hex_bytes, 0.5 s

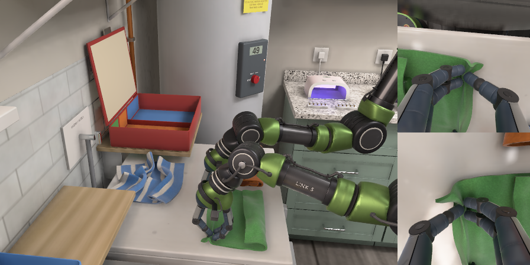R 65 612 872, -1 100 0, 99 1 -13, 0, tips 0 -8 142, 12 8 144, -12 7 144. L 43 612 702, -1 100 0, -99 -1 13, 0, tips 0 9 142, 12 -6 144, -12 -8 144. Base. Camera 628, 0 42 91, 100 -1 0

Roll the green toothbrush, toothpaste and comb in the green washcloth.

7FC808786800800800FFF8008127F78007F08008008008007F87FC789800800800FFF800800800800800800800800800800800800
